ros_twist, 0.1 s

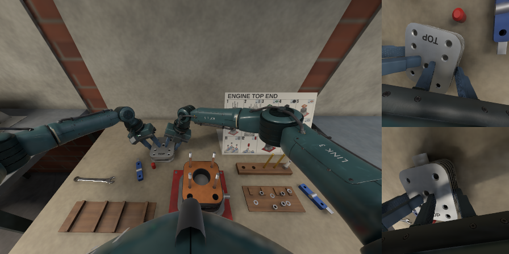R 523 94 45, 0 39 -92, -2 -92 -39, 40. L 523 179 45, 1 -39 -92, 0 92 -39, 40. Base. Head 0 41. Camera 112 -1 527, 75 0 -66, 0 -100 0

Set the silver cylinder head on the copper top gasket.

right_twist: {linear: {x: 0.004, y: 0.015, z: 0.000}, angular: {x: 0.00, y: 0.00, z: 0.00}}
right_gripper: {position: 0.034}
left_twist: {linear: {x: 0.002, y: -0.011, z: -0.001}, angular: {x: 0.00, y: 0.00, z: 0.00}}
left_gripper: {position: 0.034}
cmd_vel: {linear: {x: 0.000, y: 0.000}, angular: {z: 0.00}}
head: {pan: 0.00, tilt: 0.00}
